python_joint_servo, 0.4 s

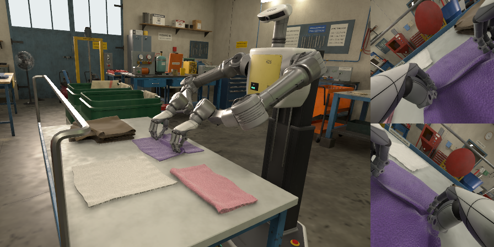R joints 37 59 -69 119 11 -58 76, 597 -212 816, 13 2 -99, 98 18 13, 1, tips 19 49 130, 26 67 135, 7 65 135, -11 61 131. L joints 63 25 -94 112 19 -96 117, 562 -20 816, 12 2 -99, -98 -17 -13, 0, tips 19 -51 130, 23 -66 136, 6 -63 135, -11 -59 132. Torso joints 720. Base. Camera 977 976 1236, -40 -88 -26, -92 40 4
right.servo_j([0.648, 1.023, -1.201, 2.076, 0.185, -1.020, 1.329])
right.gripper.move(0.001)
right.move_thumb(0.019, 0.049, 0.130)
right.move_index(0.026, 0.067, 0.135)
right.move_middle(0.007, 0.065, 0.135)
right.move_ring(-0.011, 0.061, 0.131)
left.servo_j([1.107, 0.443, -1.639, 1.952, 0.325, -1.677, 2.041])
left.gripper.move(0.000)
left.move_thumb(0.019, -0.051, 0.130)
left.move_index(0.023, -0.066, 0.136)
left.move_middle(0.006, -0.063, 0.135)
left.move_ring(-0.011, -0.059, 0.132)
torso.move(0.720)
base.move(0.000, 0.000, 0.000)

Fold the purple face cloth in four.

right.servo_j([0.709, 1.048, -1.199, 2.121, 0.315, -1.079, 1.300])
right.gripper.move(0.000)
right.move_thumb(0.021, 0.073, 0.117)
right.move_index(0.022, 0.045, 0.126)
right.move_middle(0.006, 0.054, 0.130)
right.move_ring(-0.011, 0.060, 0.131)
left.servo_j([1.124, 0.467, -1.582, 1.993, 0.402, -1.684, 2.006])
left.move_thumb(0.021, -0.075, 0.117)
left.move_index(0.021, -0.043, 0.126)
left.move_middle(0.006, -0.053, 0.131)
left.move_ring(-0.011, -0.058, 0.132)
